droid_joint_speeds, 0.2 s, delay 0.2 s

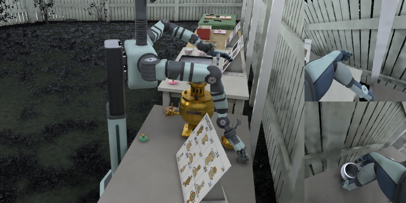R joints 94 20 15 82 41 26 74, 536 -397 729, 42 4 -91, 9 -100 0, 46, tips 13 -1 105, 13 79 106, 5 36 63, -8 34 56. L joints 121 48 42 94 10 7 -7, 655 210 1030, 31 -65 -69, -93 -35 -8, 81, tips 12 24 96, 18 -102 96, 4 -103 97, -10 -104 94. Torso joints 731. Base. Camera -129 -1478 1611, 15 89 -44, 99 -16 0

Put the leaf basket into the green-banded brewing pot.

[0.00, 0.00, 0.00, 0.00, 0.00, 0.00, 0.00, 0.58, 0.000, 0.016, 0.000, 0.000, -0.022, 0.000, 0.000, 0.000, 0.000, 0.000, 0.000, 0.000, 0.00, 0.00, 0.00, 0.00, 0.00, 0.00, 0.00, 0.00, 0.000, 0.000, 0.000, 0.000, 0.000, 0.000, 0.000, 0.000, 0.000, 0.000, 0.000, 0.000, 0.000, 0.000, 0.000, 0.00]
